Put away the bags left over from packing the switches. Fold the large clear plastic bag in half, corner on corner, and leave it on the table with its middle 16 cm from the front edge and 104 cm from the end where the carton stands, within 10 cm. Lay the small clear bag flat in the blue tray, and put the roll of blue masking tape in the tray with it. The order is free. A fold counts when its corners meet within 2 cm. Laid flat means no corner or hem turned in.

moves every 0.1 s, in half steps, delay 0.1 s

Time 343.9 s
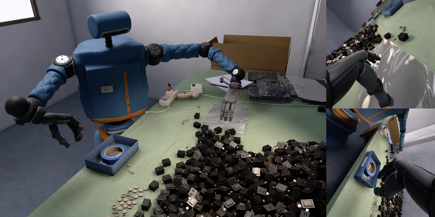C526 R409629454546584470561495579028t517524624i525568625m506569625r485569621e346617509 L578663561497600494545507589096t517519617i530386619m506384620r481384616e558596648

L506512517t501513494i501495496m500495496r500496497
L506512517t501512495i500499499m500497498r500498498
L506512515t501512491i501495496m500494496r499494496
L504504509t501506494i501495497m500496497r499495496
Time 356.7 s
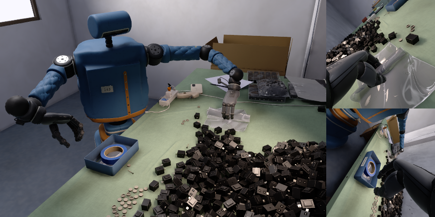C526 R409629454545584470561495579028t517524624i525568625m506569625r485569621e346617509 L575662553500600498540502591008t517465624i525440624m506441624r487446621e559600644

Lt500495500i500504500m500504500
Lt500494499i500504500m500505500r500504500
Lt500494499i500505500m500505500
Lt500494500i500505500m500505500
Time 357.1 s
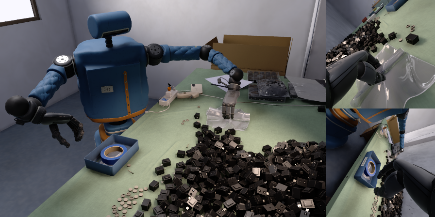C526 R409629454545584470561495579028t517524624i525568625m506569625r485569621e346617509 L575662553500600498540502591000t517461624i524444625m506446625r487451622e559600644

Lt500499499i499506499m500506499
Li499507499m500507499
Lt501492498i500504499m500503498
Lt501486497i500505498m500503498
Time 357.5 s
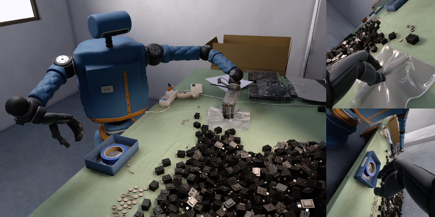C526 R409629454545584470561495579028t517524624i525568625m506569625r485569621e346617509 L575662553500600498540502591000t516464625i524448625m506449626r487452621e559600644

Lt502482495i500506497m500504497
Lm500505497
Lt502484495
hold
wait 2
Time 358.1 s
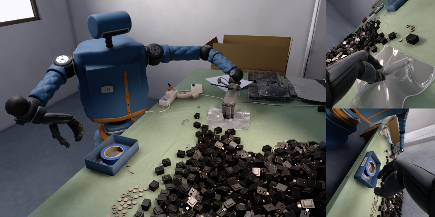C526 R409629454545584470561495579028t517524624i525568625m506569625r485569621e346617509 L575662553500600498540502591000t516460625i524446625m506446626r487452621e559600644

hold
L498482500
L498464500
L497454503
L495452503
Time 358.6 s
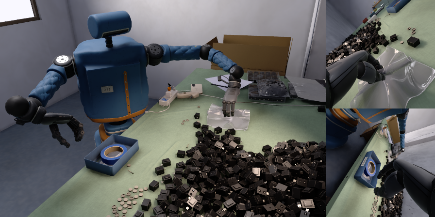C526 R409629454545584470561495579028t517524624i525568625m506569625r485569621e346617509 L575656553500600498540502591000t516460625i524446625m506446626r487452621e558598645

L493444504
L491434506
L487432507
L483432506
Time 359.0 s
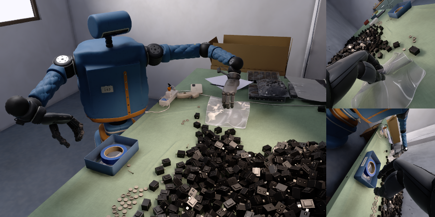C526 R409628454545584470561495579028t517524624i525568625m506569625r485569621e346617509 L573643554500600498540502591000t516460625i524446625m506446626r487452621e558595647

L476434510
L462436511
L438438517502502500500
L418442519
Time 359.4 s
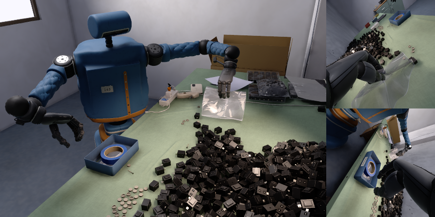C526 R409629454545584470561495579028t517524624i525568625m506569625r485569621e346617509 L567631555500600498540502591000t516460625i524446625m506446626r487452621e557592649

L406454518501500498500
L401468515504500499500
L400482511
L401494507502502500500
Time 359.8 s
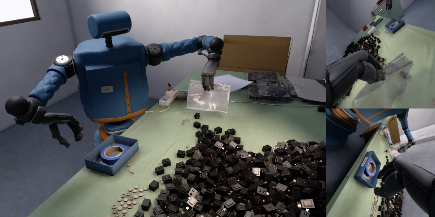C526 R409629454545584470561495579028t517524624i525568625m506569625r485569621e346617509 L547622559501600501541499591000t516460625i524446625m506446626r487452621e555587655

L400498505502502500500
L400500505502502501500
L400500505502502501500
L400500505502500500500
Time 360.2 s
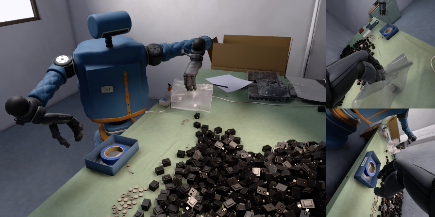C526 R409629454545584470561495579028t517524624i525568625m506569625r485569621e346617509 L522623560502600502542497591000t516460625i524446625m506446626r487452621e556589652

L406500504502500500500
L417500503502502500500e518546428
L439498502e512534440
L462496503e504516456
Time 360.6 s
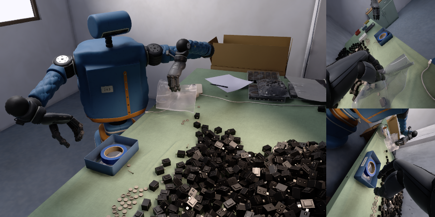C526 R409629454545584470561495579028t517524624i525568625m506569625r485569621e346617509 L506623561503600503543496590000t516460625i524446625m506446626r487452621e559596642

L482498504502500501500e503510477
hold
hold
hold
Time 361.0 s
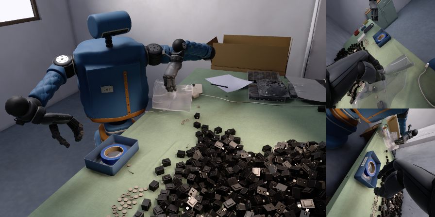C526 R409629454545584470561495579028t517524624i525568625m506569625r485569621e346617509 L502623561503600505543495590000t516460625i524446625m506446626r487452621e560598637

L491506488505500497500
L481518474513500493500
L474528459520500491500
L472532451526498488500
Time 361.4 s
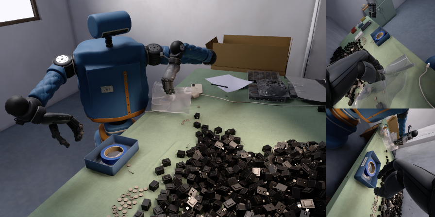C526 R409629454545584470561495579028t517524624i525568625m506569625r485569621e346617509 L500626557506599511543487590000t516460625i524446625m506446626r487452621e560602627

L470534450526498488500
L470534452524500488500
L470536452520500489500
L472536451516500490500
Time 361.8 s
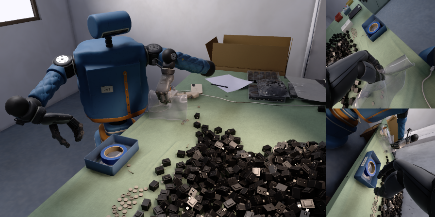C526 R409629454545584470561495579028t517524624i525568625m506569625r485569621e346617509 L494634546514594531540466585000t516460624i524446625m506446626r487452621e554610600

L476538452513500493500
L477538454511500495500
L477538454509500496500e468506450
L476538452509500496500e470490454
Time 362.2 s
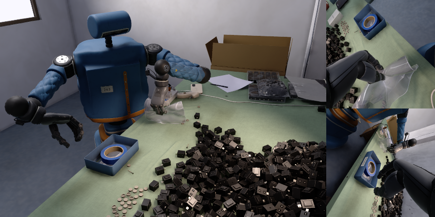C526 R409629454545584470561495579028t517524624i525568625m506569625r485569621e346617509 L489643536519589541538455581000t516460624i524446625m506446626r487452621e546614585

L478534452509500496500e467492455
L477530454507500496500e463504457
L477530456505500497500
L479528456503500497500
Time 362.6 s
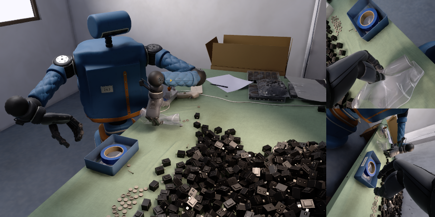C526 R408629454545584470561495579028t517524624i525568625m506569625r485569621e346617509 L483652524522585548536447577000t516460624i524446625m506446626r487452621e536614572

L479526456505500497500
L480524458505500497500
L484520467
L489514478502500500500
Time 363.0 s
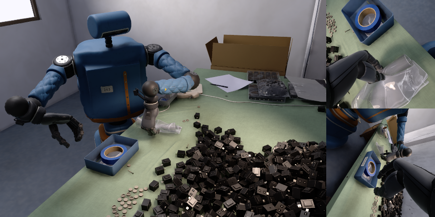C526 R408629454546584470561495579028t517524624i525568625m506569625r485569621e346617509 L479657515524582551535443575000t516460624i524446625m506446626r487452621e529615566

L494506491
hold
hold
hold
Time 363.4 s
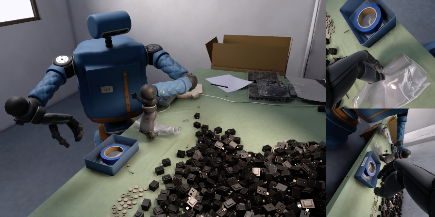C526 R408629454546584470561495579028t517524624i525568625m506569625r485569621e346617509 L478659513524582552535443574000t516460624i524446625m506446626r487452621e526615564

hold
L502498501
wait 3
Lt502488496i499506498m500504498r500499500
Lt502499498i500498499m500497498r499492500
